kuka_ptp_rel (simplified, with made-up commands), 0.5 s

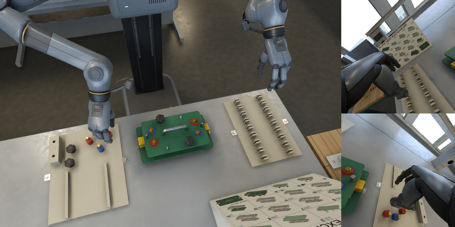R joints 69 76 -88 122 40 -68 100, 574 -227 130, -1 0 -100, 93 -36 -1, 26, tips 16 17 123, 26 76 125, 6 44 75, -13 40 66. L joints 33 108 -46 130 49 -38 67, 558 338 240, 18 0 -98, -98 0 -18, 67, tips 16 -5 124, 27 -88 125, 6 -88 125, -13 -40 67. Torso joints 629. Base. Camera 941 -112 803, -50 14 -86, 25 97 2

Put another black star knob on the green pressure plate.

R: PTP_REL {A1 -0.61, A2 -4.07, A3 2.85, A4 -12.67, A5 11.17, A6 -17.57, A7 22.56}
R: GRIP(25.7)
L: PTP_REL {A1 0.09, A2 0.00, A3 0.06, A4 -0.01, A5 0.23, A6 -0.09, A7 -0.16}
SET_torso({t1 -0.8})
